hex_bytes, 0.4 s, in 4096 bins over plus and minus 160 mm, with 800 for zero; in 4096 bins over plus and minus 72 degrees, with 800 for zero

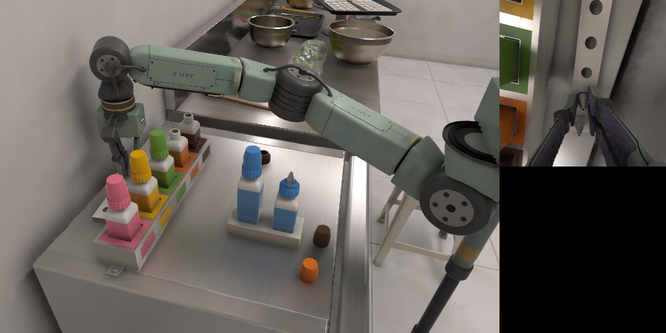R -244 502 679, 0 100 0, -100 0 3, 15. Base. Camera 538, 3 58 81, 100 -5 0

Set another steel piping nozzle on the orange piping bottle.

8007DC5BB8028017A7E67800800800
